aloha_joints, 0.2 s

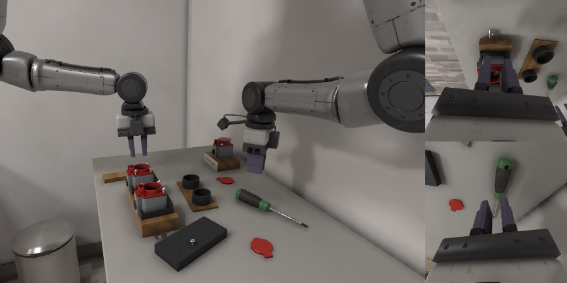R joints -3 32 -44 109 19 -84 -40, 268 -183 119, 1 0 -100, 100 -4 1, 19. L joints 1 33 -58 112 17 -82 97, 233 137 122, 3 -3 -100, 60 -80 4, 19. Torso joints 629. Base. Camera -353 -271 372, 91 30 -30, 33 -94 4
[0.018, 0.577, -1.019, 1.957, 0.297, -1.427, 1.699, 0.21, -0.058, 0.553, -0.774, 1.905, 0.336, -1.462, -0.700, 0.20, 0.629, 0.000, 0.000, 0.000]

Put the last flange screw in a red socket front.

[0.066, 0.490, -0.927, 1.887, 0.337, -1.510, 1.851, 0.21, -0.063, 0.602, -0.957, 1.933, 0.281, -1.400, -0.932, 0.20, 0.629, 0.000, 0.000, 0.000]
